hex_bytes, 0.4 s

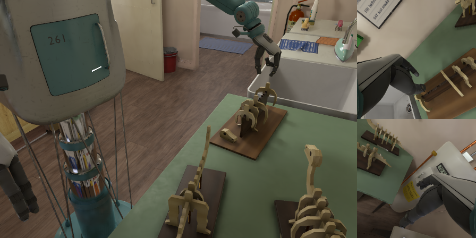R -279 348 326, 0 100 0, 76 0 -65, 96, tips 15 -12 123, 21 106 124, 4 106 125. L 323 397 956, 0 100 0, -85 0 52, 16, tips 15 -25 125, 15 -69 125, 6 -43 74. Base. Camera 1446, 0 53 85, 100 0 0

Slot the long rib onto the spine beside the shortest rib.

8008008008008008000008008008008008008008008008004CF8229BD800810848D4A800800800800800800800800800800800800
